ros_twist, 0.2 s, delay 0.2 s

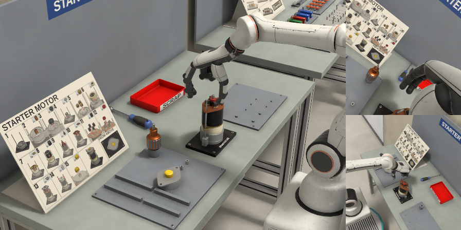R 497 -19 226, 0 1 -100, 100 0 0, 86, tips 21 13 177, 34 120 178, 9 120 178, -14 57 94, -31 55 85. Base. Camera -232 1410 1109, 44 -74 -51, -86 -52 0

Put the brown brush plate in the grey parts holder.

twist: {linear: {x: -0.006, y: -0.131, z: -0.002}, angular: {x: 0.00, y: 0.00, z: 0.00}}
gripper: {position: 0.086}
thumb: {thumb_x: 0.000, thumb_y: 0.000, thumb_z: 0.000}
index: {index_x: 0.000, index_y: 0.000, index_z: 0.000}
middle: {middle_x: 0.000, middle_y: 0.000, middle_z: 0.000}
ring: {ring_x: 0.000, ring_y: 0.000, ring_z: 0.000}
little: {little_x: 0.000, little_y: 0.000, little_z: 0.000}
cmd_vel: {linear: {x: 0.000, y: 0.000}, angular: {z: 0.00}}
